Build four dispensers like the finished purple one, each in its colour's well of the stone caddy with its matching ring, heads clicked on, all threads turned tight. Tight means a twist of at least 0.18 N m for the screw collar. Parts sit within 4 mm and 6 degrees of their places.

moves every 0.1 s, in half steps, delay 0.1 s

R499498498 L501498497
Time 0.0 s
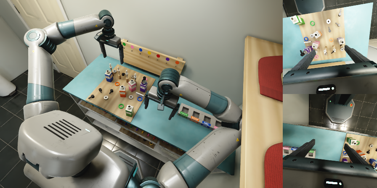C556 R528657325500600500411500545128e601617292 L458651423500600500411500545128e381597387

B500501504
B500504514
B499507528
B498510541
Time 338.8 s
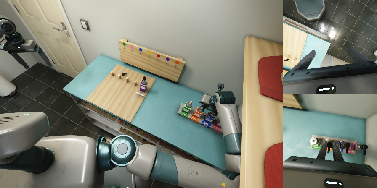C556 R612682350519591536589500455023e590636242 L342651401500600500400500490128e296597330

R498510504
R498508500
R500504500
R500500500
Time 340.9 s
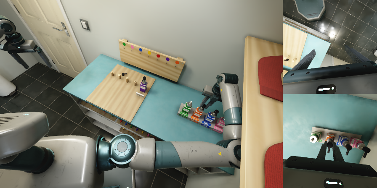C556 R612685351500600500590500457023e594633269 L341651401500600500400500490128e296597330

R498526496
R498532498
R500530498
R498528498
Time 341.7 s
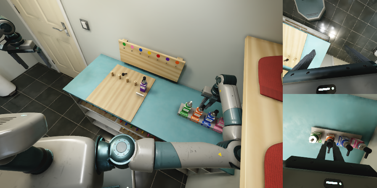C556 R612687351501600500590500457023e594632269 L341651400500600500400500490128e296597330

R500502496
hold
hold
hold
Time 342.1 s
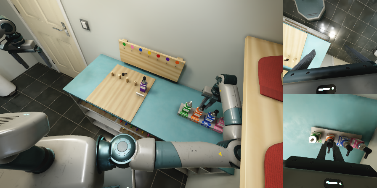C556 R612687351500600500590500457023e594632269 L342651401500600500400500490128e296597330

hold
R498502498
R498498498
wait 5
R498496498
hold
R498496498500500500519
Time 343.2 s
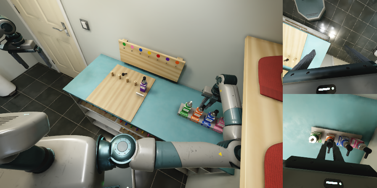C556 R612687351500600500590500457023e594632269 L342651401500600500400500490128e296597330

hold
hold
R498498498
hold
R496484500
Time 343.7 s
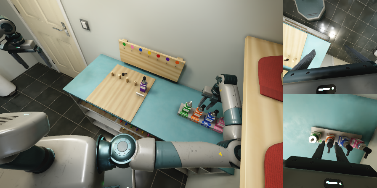C556 R612686351500600500590500457042e594632269 L342651401500600500400500490128e296597330

R494460501500498500500
R477436514500494500500
R451420530500488500500
R419428553500478498500
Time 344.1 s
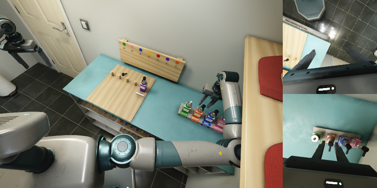C556 R610680352500600500591500458042e594632270 L342651401500600500400500490128e296597330

R391446573500466498500
R374472585500454500500
R363490592500444500500
R361502594500438500500
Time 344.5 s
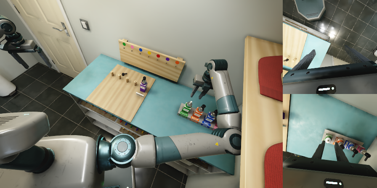C556 R594672364500600500597500477042e594632281 L342651401500600500401500490128e296597330

R359506594500434502500
R357508594500434502500
R357508596500434502500e463504625 Le502502502
R357508596500434500500
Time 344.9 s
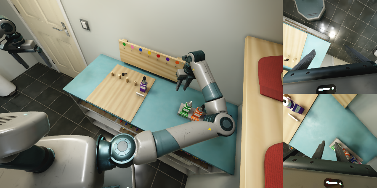C556 R572674380500600500599500513042e591633299 L342651401500600500400500490128e296597330

R357508596502432500500
R357508596502432500500
R359508596502434502500
R359510596500434502500
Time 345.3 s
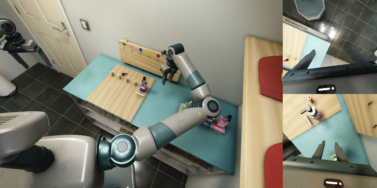C556 R549676396500600500588500548042e583634319 L342651401500600500400500490128e296597330

R359510596500434500500e414488625 Le504500504
R357510596502434500500e409480618
R359506596502434500500
R359506596502434500500
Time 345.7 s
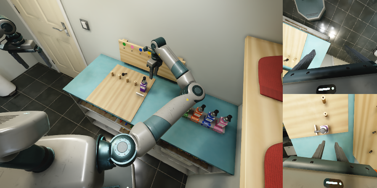C556 R526677412500600499564501577042e570633340 L342651401500600500400500490128e296596330

R359510594502434500500
R359512596502434500500
R359514596502434500500
R361522594502434500500
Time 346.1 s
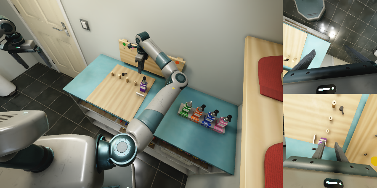C556 R501680430500600499527501596042e547631361 L341651401500600500400500490128e295596330

R363534592502434500500
R370552589502434500500
R376572583502436500500
R395594571502444500500
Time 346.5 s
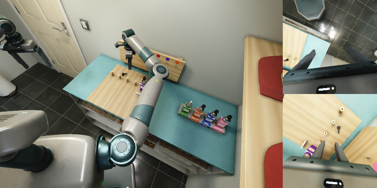C556 R482685443500600499495501600042e529632371 L341651401500600500400500490128e295596329

R417612557502454500500
R442616541504468500500
R466608525504480500500
R483586513504488500500
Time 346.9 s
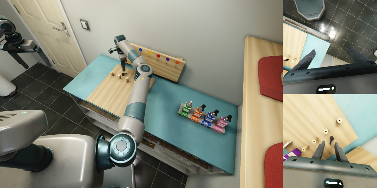C556 R467705453500600499470501595042e507640377 L341651401500600500400500490128e295596329

R494562503502494500500
R500538500
hold
hold
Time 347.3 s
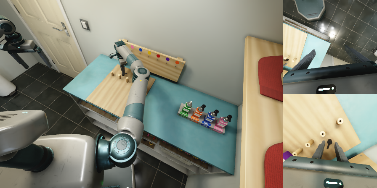C556 R467713454500600500467501594042e505644377 L341651401500600500400500490128e295596329

hold
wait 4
R504498496
hold
hold
